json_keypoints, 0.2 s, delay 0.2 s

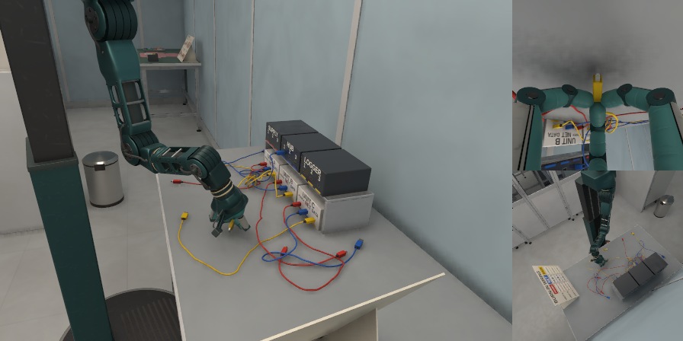R 297 -273 31, 36 42 -83, -26 90 34, 3, tips 0 -14 137, 11 7 138, -2 1 132. Base. Camera -112 -1034 596, 48 77 -42, 85 -52 3
{"arm": {"points": [254.8, -323.5, 131.1, 300.5, -283.6, 27.0, 294.4, -262.5, 35.0], "thumb": [0.0, -14.1, 136.8], "index": [11.4, 6.6, 137.6], "middle": [-2.4, 1.4, 132.0]}, "base": [0.0, 0.0, 0.000]}

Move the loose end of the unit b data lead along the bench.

{"arm": {"points": [245.3, -316.0, 113.3, 290.2, -274.0, 9.8, 285.2, -256.0, 16.8], "thumb": [0.0, -5.4, 130.8], "index": [-0.6, -1.4, 128.1], "middle": [0.8, -1.0, 128.9]}, "base": [0.1, 0.0, 0.000]}
